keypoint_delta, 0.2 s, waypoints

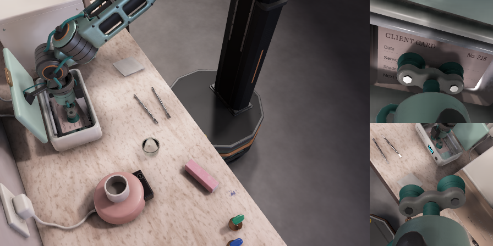R -136 406 823, -27 67 -69, -90 -43 -6, 40. L -282 711 530, 0 100 0, -42 0 91, 0. Camera 1603, 4 82 58, 100 -5 0

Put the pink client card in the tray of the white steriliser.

R499500499500500500500501500 L500503500483500536516500464
